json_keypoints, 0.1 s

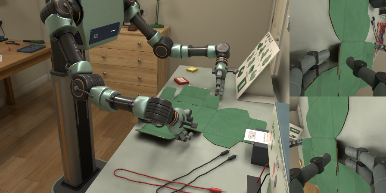R 628 -204 61, 17 78 -61, 0 -61 -79, 23, tips 0 -20 144, 12 20 146, -12 20 146. L 627 200 59, 17 -77 -61, 1 -62 79, 28, tips 0 23 145, 12 -22 147, -12 -22 147. Base. Camera 925 -1102 601, -43 81 -41, 88 47 0
{"right": {"points": [607.5, -297.1, 133.2, 627.9, -190.5, 77.6, 627.9, -217.0, 43.5], "thumb": [0.0, -20.3, 144.5], "index": [11.5, 20.0, 145.8], "middle": [-11.5, 20.0, 145.9]}, "left": {"points": [605.7, 292.7, 131.6, 626.9, 185.0, 77.4, 626.5, 214.6, 39.7], "thumb": [0.0, 23.2, 145.0], "index": [11.5, -21.7, 146.7], "middle": [-11.5, -22.1, 146.8]}, "base": [0.0, 0.0, 0.000]}

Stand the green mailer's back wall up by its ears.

{"right": {"points": [606.5, -281.8, 124.3, 626.8, -175.2, 68.6, 626.7, -201.5, 34.7], "thumb": [0.0, -20.6, 145.4], "index": [11.5, 20.1, 146.9], "middle": [-11.5, 19.9, 146.7]}, "left": {"points": [606.5, 274.5, 123.1, 627.7, 168.9, 66.3, 627.4, 194.1, 34.1], "thumb": [0.0, 20.2, 145.0], "index": [11.5, -17.7, 146.3], "middle": [-11.5, -18.1, 146.3]}, "base": [0.0, -0.1, 0.000]}
